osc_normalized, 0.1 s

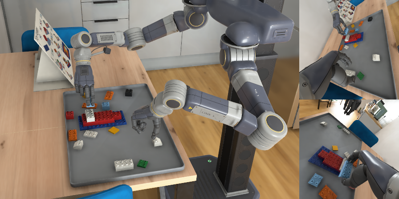R 582 -35 99, 0 0 -100, 5 100 0, 58, tips 15 11 124, 24 83 125, 6 84 125, -10 43 56, -22 42 51. L 419 290 142, 0 0 -100, -58 82 0, 39, tips 15 -19 124, 24 -74 125, 6 -74 125, -10 -40 66, -22 -39 60. Base. Camera 664 1242 907, -21 -81 -54, -97 24 2

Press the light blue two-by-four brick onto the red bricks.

[-0.050, 0.058, -0.041, -0.007, -0.004, 0.032, 0.10, 0.000, 0.000, 0.000, 0.000, 0.000, 0.000, 0.000, 0.000, 0.000, 0.000, 0.000, 0.000, 0.000, 0.000, 0.000, 0.000, 0.002, -0.001, 0.000, 0.000, 0.000, 0.18, 0.000, 0.000, 0.000, 0.000, 0.000, 0.000, 0.000, 0.000, 0.000, 0.000, 0.000, 0.000, 0.000, 0.000, 0.000, 0.000, 0.000, 0.000]
